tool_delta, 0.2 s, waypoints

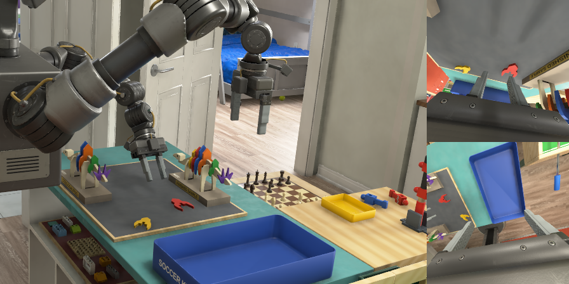R 120 413 1476, 0 100 0, 50 0 -86, 110. L -120 725 1865, 35 81 -48, 79 2 61, 43. Camera 1577, 3 30 95, 100 -9 0

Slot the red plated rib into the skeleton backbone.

R499500500500500500500 L483535544497505499500
